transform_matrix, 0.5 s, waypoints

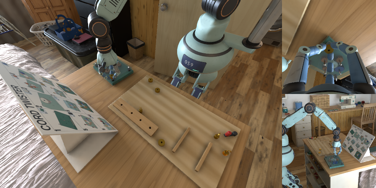R 468 -267 854, 0 0 -100, 14 -99 0, 18, tips 0 -17 146, 17 4 146, -12 12 145. Base. Camera 741 173 1306, -47 -42 -78, -64 76 -2
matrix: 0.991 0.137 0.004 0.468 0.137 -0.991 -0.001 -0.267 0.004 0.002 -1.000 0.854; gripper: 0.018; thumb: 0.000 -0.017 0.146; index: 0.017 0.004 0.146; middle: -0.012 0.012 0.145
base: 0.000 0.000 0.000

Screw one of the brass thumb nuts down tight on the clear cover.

matrix: 0.849 -0.528 0.010 0.467 -0.528 -0.849 0.000 -0.267 0.009 -0.005 -1.000 0.855; gripper: 0.004; thumb: 0.000 -0.001 0.137; index: -0.009 0.000 0.132; middle: 0.004 -0.005 0.133
